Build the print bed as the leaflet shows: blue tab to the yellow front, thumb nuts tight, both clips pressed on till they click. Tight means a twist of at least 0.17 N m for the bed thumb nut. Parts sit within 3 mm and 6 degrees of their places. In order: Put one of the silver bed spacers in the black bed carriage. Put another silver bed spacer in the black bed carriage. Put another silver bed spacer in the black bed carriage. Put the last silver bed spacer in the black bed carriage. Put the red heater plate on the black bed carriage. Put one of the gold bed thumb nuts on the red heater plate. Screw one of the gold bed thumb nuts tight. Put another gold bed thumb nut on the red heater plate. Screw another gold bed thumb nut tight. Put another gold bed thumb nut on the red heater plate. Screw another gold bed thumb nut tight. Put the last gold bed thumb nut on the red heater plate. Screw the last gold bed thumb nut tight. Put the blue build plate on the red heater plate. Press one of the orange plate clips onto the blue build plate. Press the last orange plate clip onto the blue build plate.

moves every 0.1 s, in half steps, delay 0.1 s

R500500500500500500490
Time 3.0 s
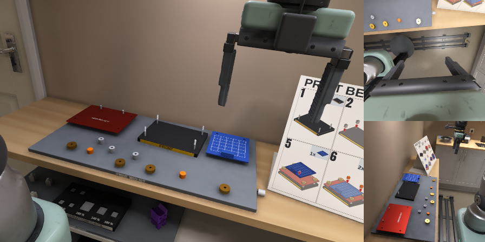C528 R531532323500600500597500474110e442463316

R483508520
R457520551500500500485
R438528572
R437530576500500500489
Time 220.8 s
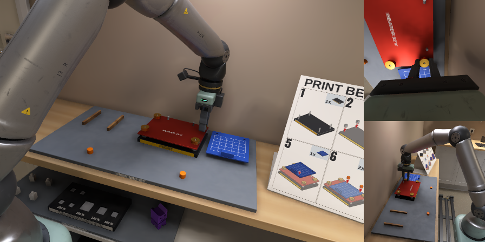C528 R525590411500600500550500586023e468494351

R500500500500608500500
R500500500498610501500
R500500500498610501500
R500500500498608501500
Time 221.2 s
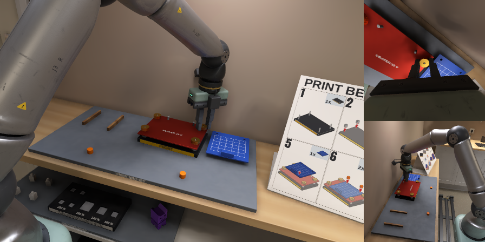C528 R524590411500600501598500521023e464494355

R500500500498608501500e479504524
R500500500500604500500
R500500500500578500500
R500500500500552500500
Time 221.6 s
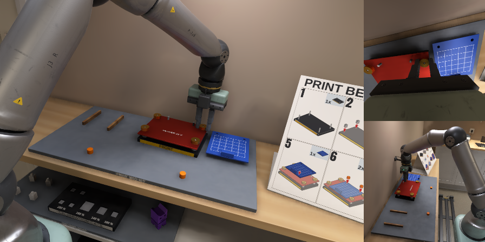C528 R524590411500600500587500451023e460495360

R500500500500538500500
R500500500500536500500
R500500500500536500500
R500500500500486500500
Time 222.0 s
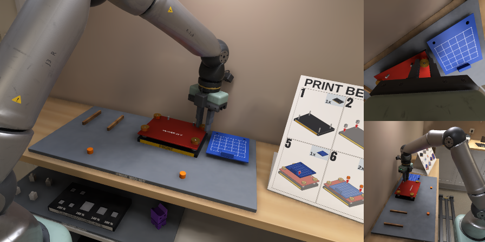C528 R524590411500600501570500428023e459495361

hold
hold
hold
hold
R500500500500520500500
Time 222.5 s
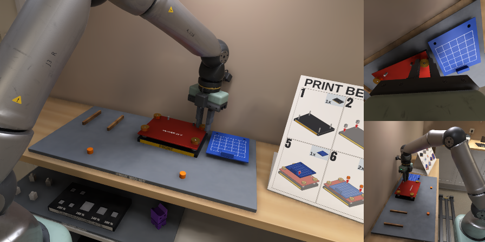C528 R524590411500600500578500438022e459495360

R500500500500536500500
R500500500500528500500
hold
hold
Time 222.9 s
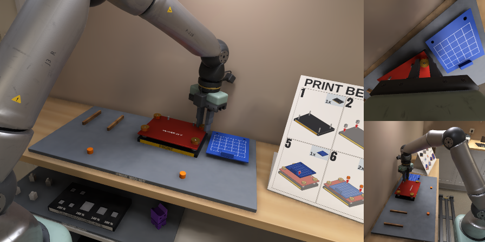C528 R524590411500600500567500426022e459495361

R500500500500526500500
R500500500500544500500
R500500500500534500500
hold
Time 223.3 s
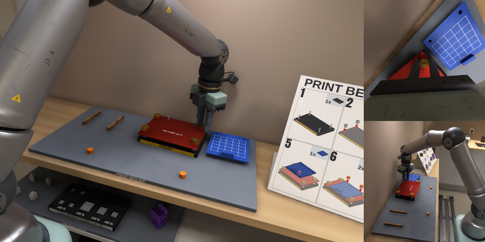C528 R524590411500600500553500415022e458495362

hold
R500500500500504500511
hold
hold
hold
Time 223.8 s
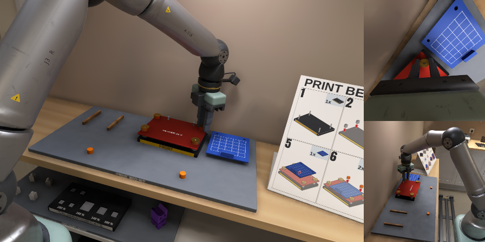C528 R524590411500600500550500414023e458495362

hold
hold
hold
hold
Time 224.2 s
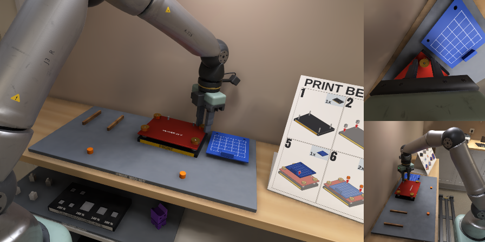C528 R524590411500600500549500413034e458495362

R508476488500526500500
R519456470500552500500
R532466443500560500497
R545490424498560501500
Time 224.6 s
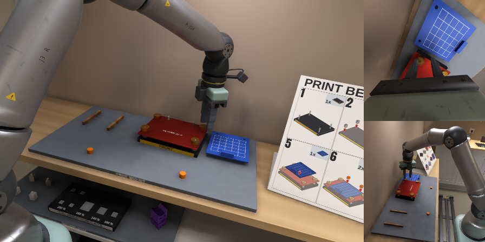C528 R528584405501600501520500402031e457493360

R548502421498554501500
R545502427500548500500
R535502440500538500500
R529502454500530500500
